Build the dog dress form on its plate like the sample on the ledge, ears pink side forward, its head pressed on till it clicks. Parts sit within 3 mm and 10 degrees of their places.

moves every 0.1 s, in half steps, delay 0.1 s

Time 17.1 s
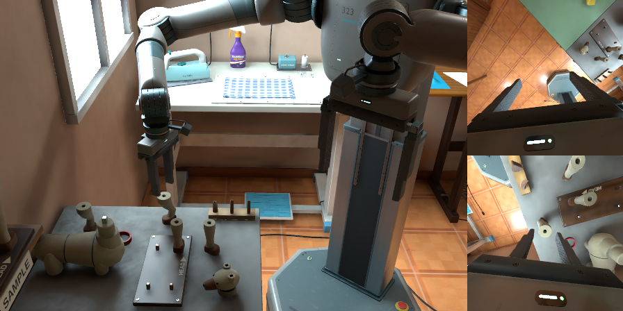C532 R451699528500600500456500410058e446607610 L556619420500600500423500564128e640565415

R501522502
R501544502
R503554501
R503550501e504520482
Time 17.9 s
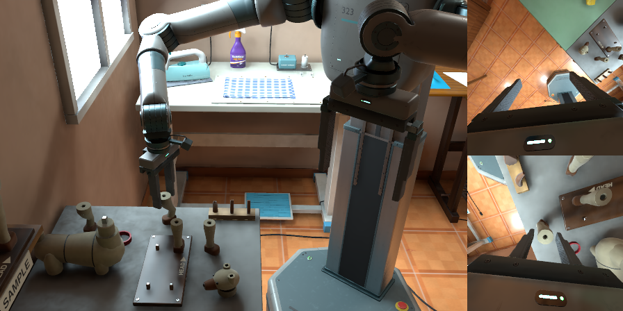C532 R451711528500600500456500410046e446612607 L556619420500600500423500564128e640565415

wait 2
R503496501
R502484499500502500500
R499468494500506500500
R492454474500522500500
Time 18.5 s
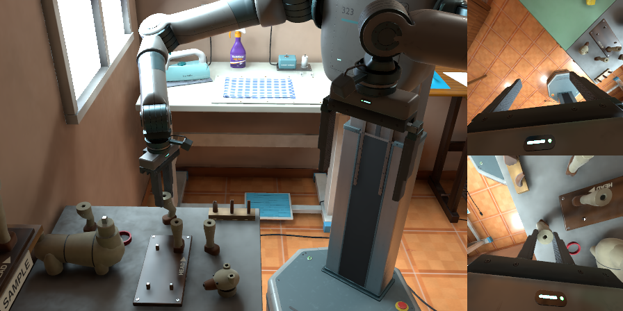C532 R451710528500600500455500410039e446611607 L556619420500600500423500564128e640565415

R486448455501542502500
R481452435501560502500
R482460423501570502500
R485472417500574500490
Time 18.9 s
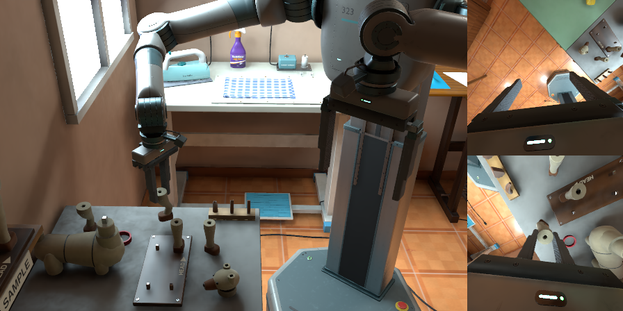C532 R449702520500600501434501425039e446610600 L556619420500600500423500564128e640565415

R489478415498578501500
R497484417498578501500
R501484417499580503500
R507488418499580503500e514510414
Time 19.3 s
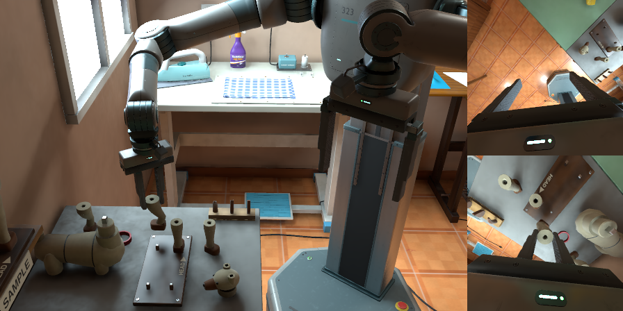C532 R447698505501600500407501463039e447613586 L556619420500600500423500564128e640565415

R511490418499580503500
R517494419498580501500
R522496421498580501500
R529498422498580501500
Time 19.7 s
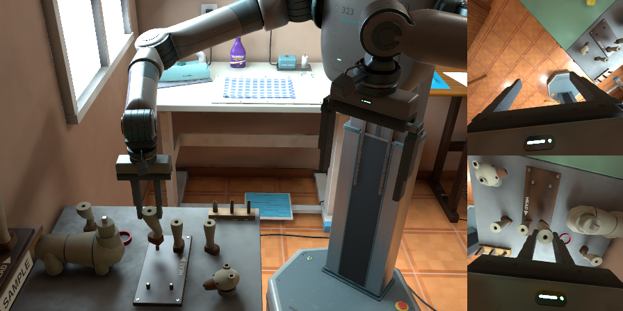C532 R448697492500600501400500505039e449614576 L556619420500600500423500564128e640565415

R535500423498580501500
R540502425498580501500
R544506427500578500500
R546508431500574500500
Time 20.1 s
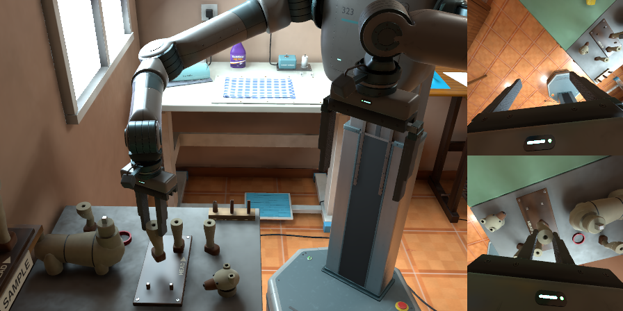C532 R454698476500600500417500556039e455618559 L556619420500600500423500564128e640565415

R545510438501568502500
R538512453499554503500
R530512467498538501500
R518510483498522501500
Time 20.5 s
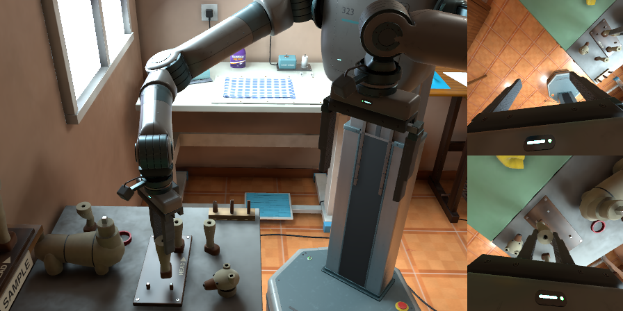C532 R461700466500600501445499583039e461621550 L556619420500600500423500564128e640565415

R509508492498512501500
R506504499
R503502501500502500500
hold
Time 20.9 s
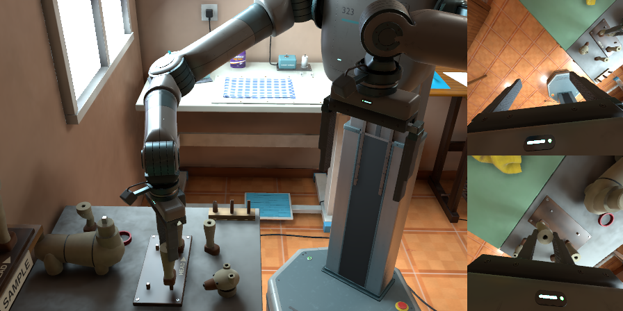C532 R463702464499600500451500587039e462622549 L556619420500600500423500564128e641565415

hold
hold
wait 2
R498498505
hold
